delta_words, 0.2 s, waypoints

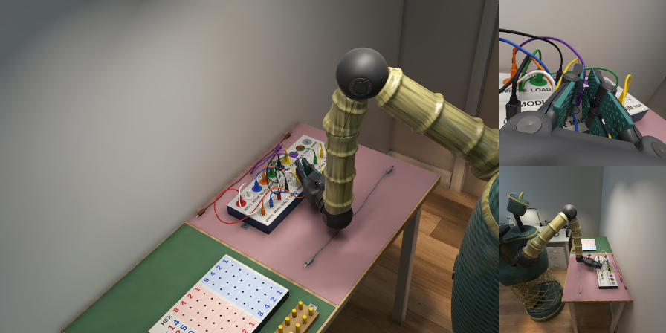R 63 1182 1362, -36 1 93, 93 0 36, 10. Base. Camera 1270, -6 65 76, 100 9 0

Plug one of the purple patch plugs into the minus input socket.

R down 4 near 1 tipaway 0 close 10 B500500500
